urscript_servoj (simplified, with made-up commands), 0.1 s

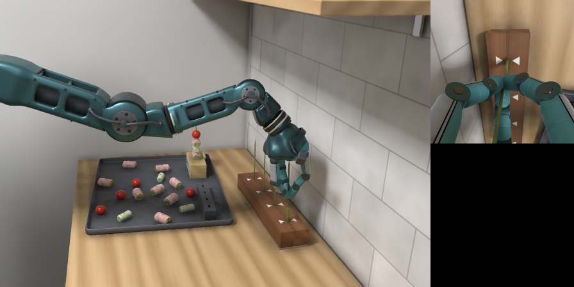R joints 7 61 46 -16 -62 -153, 746 -106 125, 14 1 -99, -85 52 -12, 0, tips 0 -6 152, 7 4 152, -7 4 152. Torso joints 662. Base. Camera 355 -980 587, 22 91 -35, 97 -24 1
servoj([0.1236, 1.0666, 0.7988, -0.2768, -1.0888, -2.6644])
rq_move(255)
set_thumb([0.000, -0.006, 0.152])
set_index([0.007, 0.004, 0.152])
set_middle([-0.007, 0.004, 0.152])
set_torso([0.662])
set_base([0.000, 0.000, 0.0000])

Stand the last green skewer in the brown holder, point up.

servoj([0.1271, 1.1054, 0.7182, -0.2736, -1.0657, -2.6597])
set_thumb([0.000, 0.000, 0.149])
set_index([-0.001, 0.000, 0.148])
set_middle([0.002, -0.001, 0.148])
set_base([0.000, 0.000, -0.0001])
